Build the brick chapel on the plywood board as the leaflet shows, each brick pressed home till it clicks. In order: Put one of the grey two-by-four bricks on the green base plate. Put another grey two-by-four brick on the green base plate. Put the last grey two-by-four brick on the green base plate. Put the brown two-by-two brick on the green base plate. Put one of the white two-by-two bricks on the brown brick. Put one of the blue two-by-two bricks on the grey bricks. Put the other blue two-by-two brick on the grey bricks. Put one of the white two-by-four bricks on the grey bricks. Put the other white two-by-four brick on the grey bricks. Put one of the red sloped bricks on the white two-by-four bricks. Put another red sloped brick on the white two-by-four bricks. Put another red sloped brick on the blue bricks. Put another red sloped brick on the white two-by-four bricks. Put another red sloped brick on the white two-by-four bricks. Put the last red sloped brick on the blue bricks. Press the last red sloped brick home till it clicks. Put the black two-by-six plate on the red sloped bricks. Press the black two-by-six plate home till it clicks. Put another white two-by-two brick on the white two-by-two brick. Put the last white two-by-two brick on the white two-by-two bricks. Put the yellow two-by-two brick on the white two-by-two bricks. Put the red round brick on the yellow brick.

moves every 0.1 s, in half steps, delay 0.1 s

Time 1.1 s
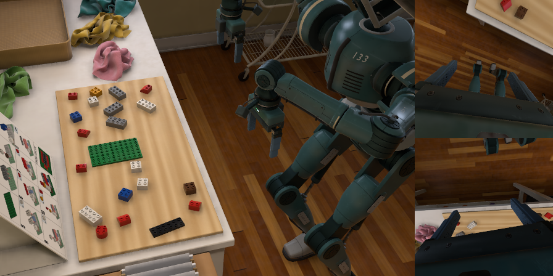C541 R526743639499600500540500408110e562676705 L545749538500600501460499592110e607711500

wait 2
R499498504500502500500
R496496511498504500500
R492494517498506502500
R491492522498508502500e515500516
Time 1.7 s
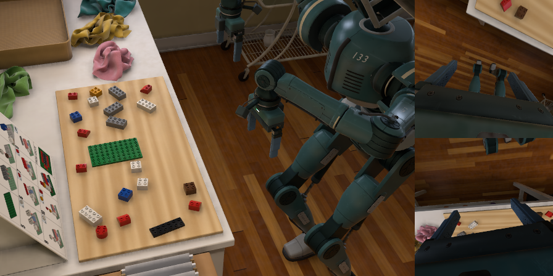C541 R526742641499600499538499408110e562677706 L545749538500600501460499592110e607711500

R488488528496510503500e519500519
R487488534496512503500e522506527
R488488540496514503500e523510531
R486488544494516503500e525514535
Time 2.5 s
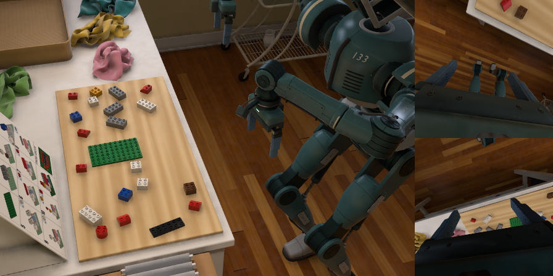C541 R521737657494599492520493402110e572681719 L545749538500600501460499592110e607711500

R494500553488518500500e529538542
R497504549488516498500e526542541
R498508543485516496500e520548538
R497516537483514496500e517554536
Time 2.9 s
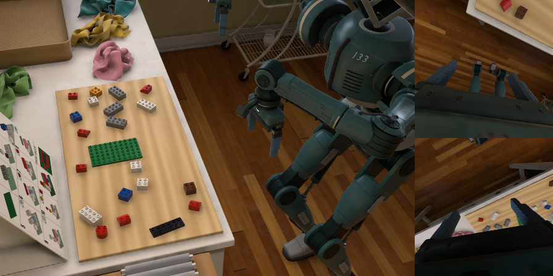C541 R520737669493598482505482402110e578690729 L545749538500600501460499592110e607710500

R500520530483512494500e513558532
R501524522485508492500e506560527
R502528512485504492500e497562521
R500530502485502492500e490564516
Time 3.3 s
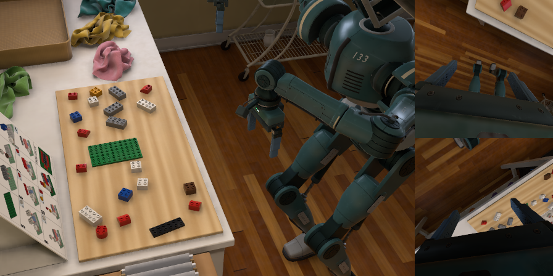C541 R520742676495595470496469405110e581703736 L545749538500600501460499592110e607711500

R501530492485500492500e483566511
R499528482487496492500e474564504
R500526472489492492500e467558497
R498524462491490491500e458552490
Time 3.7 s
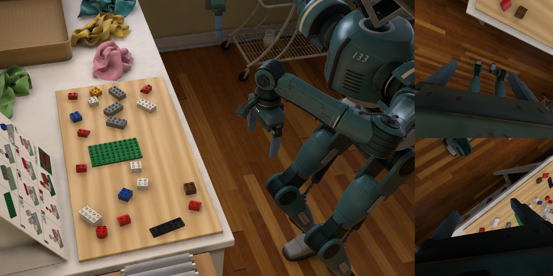C541 R520748673502591459495459409110e578716739 L545749538500600501460499592110e607710500

R497520456493486493500e455546484
R499516452495484495500e452540479
R501512449497482496500e452528475 Le500500502
R500506447502482500500e449518471
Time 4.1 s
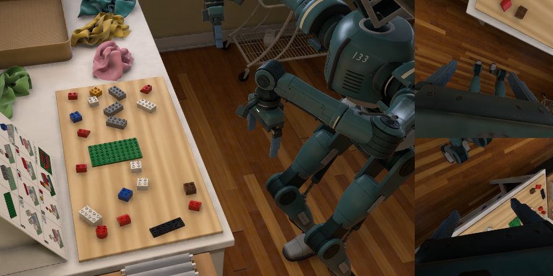C541 R519752665510589455501455411110e569727735 L545749538500600501460499592110e607711500

R500500445504480501500e446506465 Le502498500
R500500447506482501500e448498465
R501494451509482505500e454490464 Le502498500
R502494457511482506500e456482464 Le502498500
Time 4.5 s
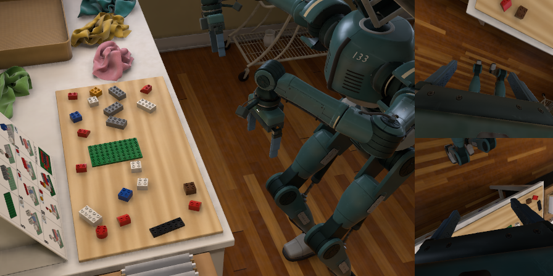C541 R519753653516590459513457411110e558729728 L545749538500600501460499592110e607710500

R500490462513484506500e462476463
R501488467515486508500e466468465
R500486472518486510500e471466468
R498486476516488510500e475464467
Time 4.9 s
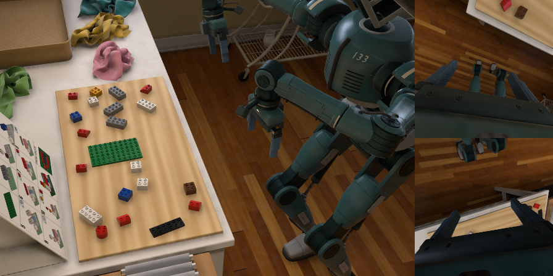C541 R520751644516595472528469409110e549723720 L545749538500600501460499592110e607710500

R497486482516490510500e479464469
R496484486516492510500e483462470
R496484488516494510500e488462475
R497484492516496510500e493464479
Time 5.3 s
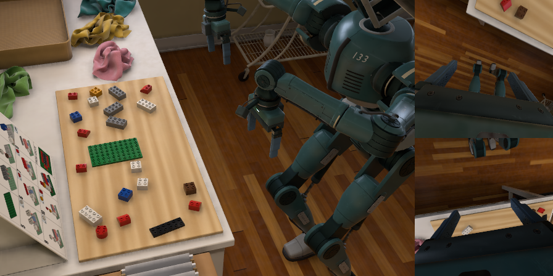C541 R519748640510598485536482409110e544716714 L545749538500600501460499592110e607710500

R497486496514496510500e495466481
R495486497512496510500e498470484
R496488499509498509500e498476486
R496490501509498507500e500478488
